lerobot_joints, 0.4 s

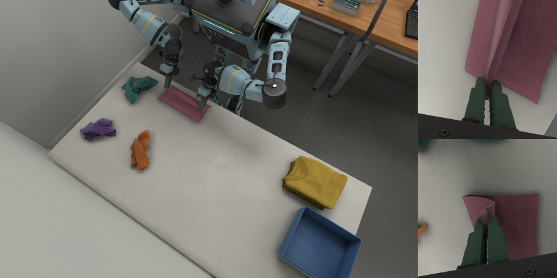R joints 141 32 -125 134 -123 66 19, 447 -132 869, 47 2 -88, -88 -3 -48, 4. L joints 121 29 -105 128 54 -85 15, 454 92 859, 48 2 -88, -88 -2 -48, 8. Torso joints 378. Base. Camera 984 470 1898, -35 -22 -91, -55 84 1
{"right_j1.pos": 141.1, "right_j2.pos": 31.6, "right_j3.pos": -125.3, "right_j4.pos": 133.8, "right_j5.pos": -123.1, "right_j6.pos": 66.1, "right_j7.pos": 19.3, "right_grip.pos": 4, "left_j1.pos": 120.5, "left_j2.pos": 29.2, "left_j3.pos": -104.8, "left_j4.pos": 128.1, "left_j5.pos": 53.9, "left_j6.pos": -85.0, "left_j7.pos": 15.1, "left_grip.pos": 7, "t1.pos": 378.2, "forward.pos": 0.0, "left.pos": 0.0, "turn_left.pos": 0.0}

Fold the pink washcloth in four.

{"right_j1.pos": 137.0, "right_j2.pos": 29.4, "right_j3.pos": -128.5, "right_j4.pos": 137.6, "right_j5.pos": -135.0, "right_j6.pos": 71.1, "right_j7.pos": 29.2, "right_grip.pos": 0, "left_j1.pos": 118.6, "left_j2.pos": 27.9, "left_j3.pos": -109.2, "left_j4.pos": 131.3, "left_j5.pos": 45.7, "left_j6.pos": -87.1, "left_j7.pos": 21.4, "left_grip.pos": 4, "t1.pos": 377.6, "forward.pos": 0.0, "left.pos": 0.1, "turn_left.pos": 0.0}
